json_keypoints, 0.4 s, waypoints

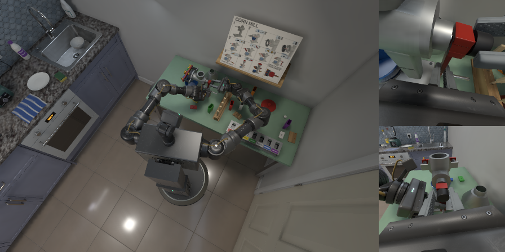R 661 -171 178, 33 89 -31, 94 -29 17, 34. L 669 -139 90, 79 -25 -56, -30 -95 0, 9. Base. Camera -253 -219 1489, 37 11 -92, 19 -98 -5
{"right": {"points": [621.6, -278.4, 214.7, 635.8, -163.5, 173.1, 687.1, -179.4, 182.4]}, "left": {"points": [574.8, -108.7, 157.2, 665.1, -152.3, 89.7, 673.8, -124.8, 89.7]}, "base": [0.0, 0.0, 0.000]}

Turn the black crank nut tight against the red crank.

{"right": {"points": [617.0, -277.6, 203.3, 631.2, -162.6, 161.7, 682.5, -178.5, 171.0]}, "left": {"points": [574.6, -107.8, 157.6, 665.4, -150.4, 90.6, 673.2, -125.6, 90.4]}}
